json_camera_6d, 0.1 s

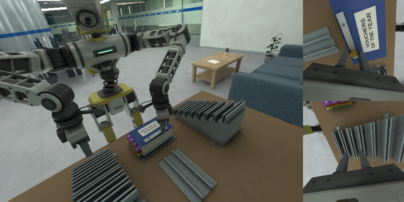R -221 164 461, 11 84 54, 59 38 -71, 32. L 52 121 629, 10 84 54, -9 -53 84, 32. Base. Camera 544, -11 -84 -54
{"right": {"position": [-0.221, 0.164, 0.461], "rotation": [0.797, -0.396, 0.455, 0.594, 0.380, -0.709], "gripper": 0.032}, "left": {"position": [0.052, 0.121, 0.629], "rotation": [-0.990, 0.136, -0.024, -0.093, -0.530, 0.843], "gripper": 0.032}, "base": [0.000, 0.000, 0.000]}

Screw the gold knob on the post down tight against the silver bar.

{"right": {"position": [-0.220, 0.165, 0.461], "rotation": [0.798, -0.395, 0.456, 0.594, 0.380, -0.709], "gripper": 0.032}, "left": {"position": [0.052, 0.121, 0.629], "rotation": [-0.836, 0.365, -0.410, -0.539, -0.405, 0.739], "gripper": 0.032}, "base": [0.000, 0.000, 0.000]}
